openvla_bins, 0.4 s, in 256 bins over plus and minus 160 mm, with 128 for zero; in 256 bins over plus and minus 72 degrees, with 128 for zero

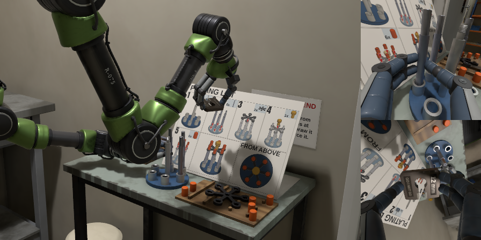R 92 -52 1211, -21 84 50, -86 8 -50, 57, tips 0 -37 144, 12 37 146, -12 37 146. L -41 101 1332, 100 2 -2, -2 28 -96, 9, tips 0 14 144, 12 -12 147, -12 -12 146. Camera 1389, 3 -96 -28

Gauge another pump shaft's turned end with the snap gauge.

128 128 128 128 128 128 87 128 128 128 128 128 128 128 128 128 120 127 128 130 128 127 33 128 142 132 128 114 132 128 114 132
